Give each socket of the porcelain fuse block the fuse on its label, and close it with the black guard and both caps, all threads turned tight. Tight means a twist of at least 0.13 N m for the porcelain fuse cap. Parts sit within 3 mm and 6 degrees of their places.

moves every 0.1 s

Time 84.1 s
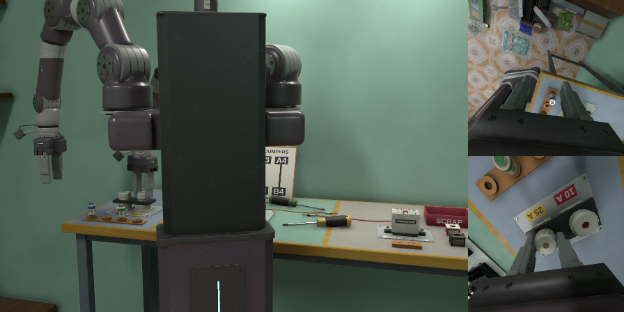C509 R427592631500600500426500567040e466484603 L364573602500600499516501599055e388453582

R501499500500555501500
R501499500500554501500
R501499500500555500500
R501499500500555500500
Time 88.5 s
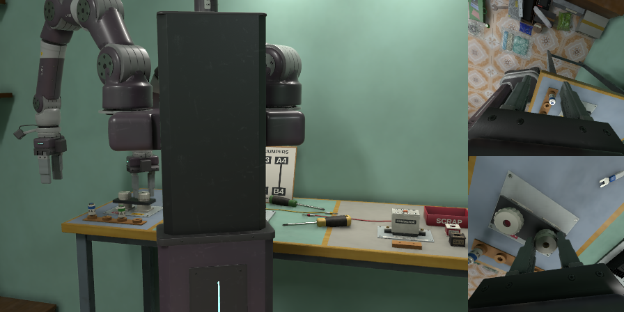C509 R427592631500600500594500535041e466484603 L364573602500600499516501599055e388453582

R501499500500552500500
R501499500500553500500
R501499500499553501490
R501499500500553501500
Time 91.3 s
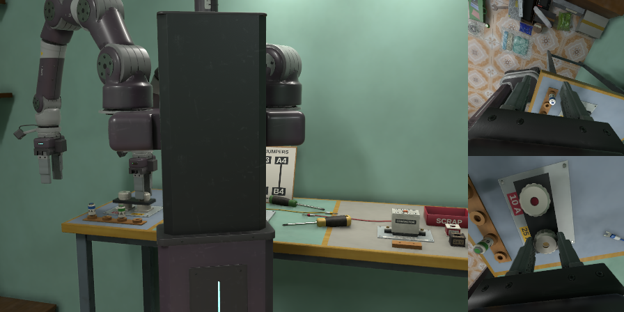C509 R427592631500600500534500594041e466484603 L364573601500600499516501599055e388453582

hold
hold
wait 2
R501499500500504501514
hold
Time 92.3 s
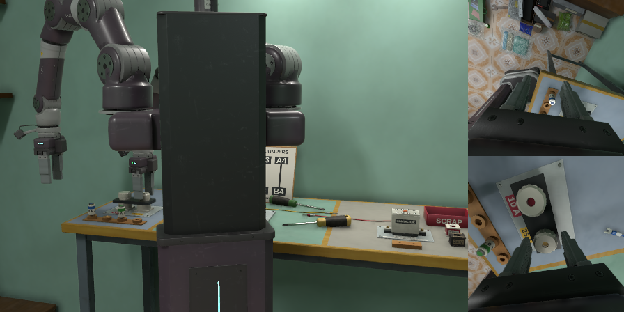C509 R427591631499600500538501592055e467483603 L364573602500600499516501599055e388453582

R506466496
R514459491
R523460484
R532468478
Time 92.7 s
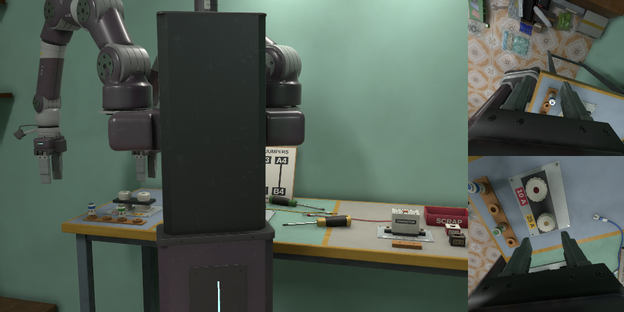C509 R432575628498600500538500592055e471465600 L364573602500600499516501599055e388453582

R533477477
R527483481
R518489488
R508496494
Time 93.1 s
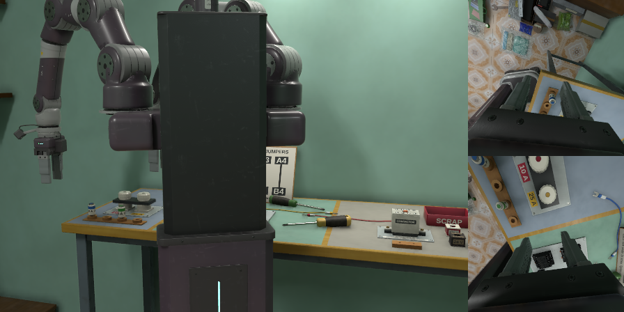C509 R443567620498600500538500592055e477453596 L364573601500600499516501599055e388453582

hold
hold
hold
R502499499
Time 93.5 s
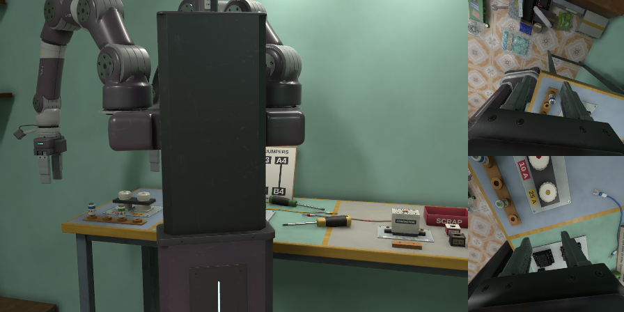C509 R443568619499600500538501592055e476453596 L364573602500600499516501599055e388453582

hold
hold
hold
hold
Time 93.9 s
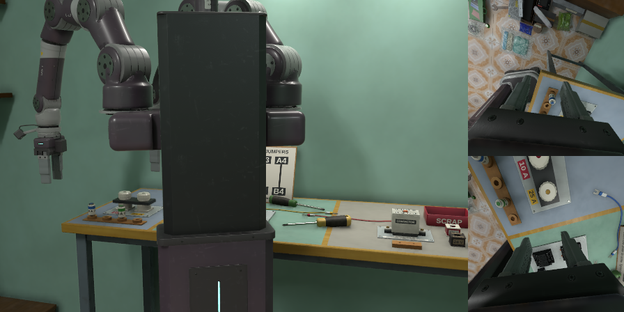C509 R444567619499600500538501592055e477453596 L364573602500600499516501599055e388453582

hold
hold
hold
hold
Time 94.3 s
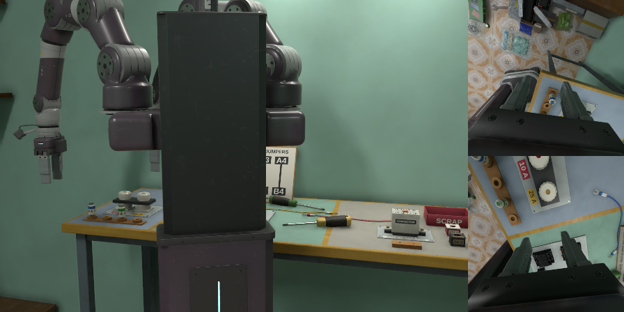C509 R444568619499600500538501592055e477453596 L364573602500600499516501599055e388453582

done
